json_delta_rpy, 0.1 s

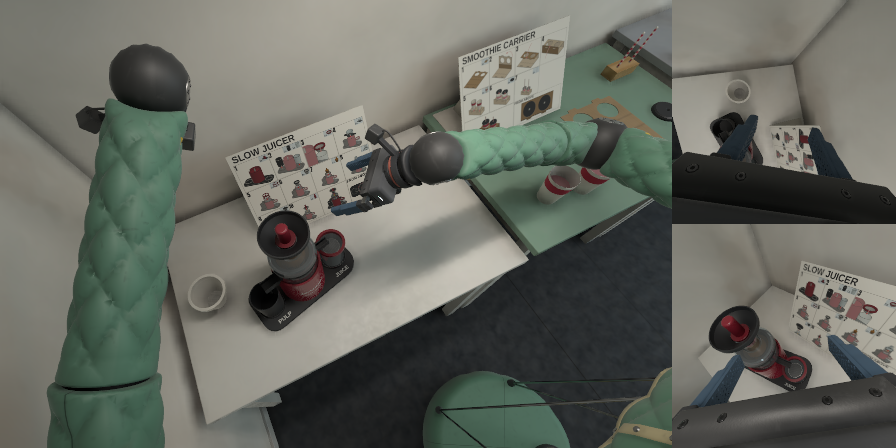R 777 111 383, 60 48 -64, 60 -80 -4, 110. L 952 370 512, 37 21 -90, 79 -58 19, 67. Base. Camera 454 346 972, 40 -25 -88, -61 -79 -5

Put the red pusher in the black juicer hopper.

{"right": {"position": {"x": 5.8, "y": -22.6, "z": -0.6}, "rotation": {"roll": 0.3, "pitch": 0.6, "yaw": -2.0}}}
